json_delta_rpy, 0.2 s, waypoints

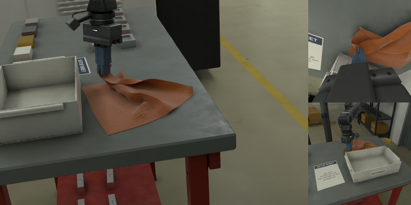R 672 -675 909, 13 -1 -99, 3 100 0, 2. Camera 1514 144 1345, -71 -56 -42, -58 81 -8

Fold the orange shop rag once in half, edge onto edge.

{"arm": {"position": {"x": 2.1, "y": -4.0, "z": -12.3}, "rotation": {"roll": 0.0, "pitch": 0.0, "yaw": -0.2}, "grip": 0.00}}
